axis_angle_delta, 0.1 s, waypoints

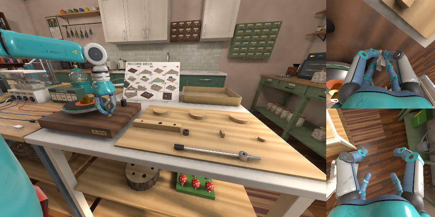R 440 -390 321, 47 -12 -87, -48 -87 -13, 76, tips 0 -45 123, 44 0 123, 0 44 123, -45 0 123. L 319 509 75, 0 -1 -100, 25 -97 1, 11, tips 0 12 123, 12 0 123, 0 -13 123, -13 0 123. Base. Head 40 23. Camera 147 60 266, 70 59 -39, 65 -76 0

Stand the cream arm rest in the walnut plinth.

right position: 0.1 0.0 -0.1; rotation: 0.81 0.06 0.58 0.5; gripper: 7.5; thumb: 0.0 0.0 0.0; index: 0.0 0.0 0.0; middle: 0.0 0.0 0.0; ring: 0.0 0.0 0.0
left position: 0.0 0.0 -0.2; gripper: 0.0; thumb: 0.0 -0.7 -0.3; index: -1.0 0.0 -0.5; middle: 0.0 1.1 -0.5; ring: 0.6 0.0 -0.3
base: 0.0 0.0 0.1
head: -1.0 0.0
